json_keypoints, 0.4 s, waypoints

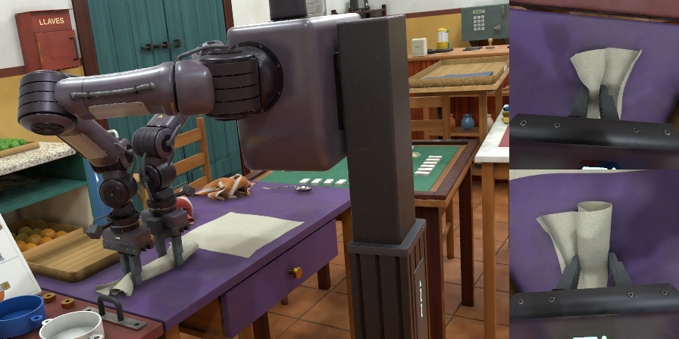R 414 7 816, 0 0 -100, -99 15 0, 40. L 435 123 815, 0 0 -100, 99 -15 0, 15. Base. Camera -419 1076 1341, 46 -85 -24, -89 -45 -11
{"right": {"points": [414.2, 7.0, 936.3, 443.4, 2.2, 816.2, 384.2, 11.0, 816.4]}, "left": {"points": [434.6, 122.5, 935.1, 452.1, 120.2, 815.1, 417.8, 125.3, 815.0]}, "base": [0.0, 0.0, 0.000]}

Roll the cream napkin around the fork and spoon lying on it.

{"right": {"points": [414.4, 5.1, 939.6, 442.0, 1.5, 819.4, 385.3, 10.0, 819.8]}, "left": {"points": [435.0, 123.4, 939.5, 450.9, 120.3, 819.5, 419.3, 125.2, 819.5]}}
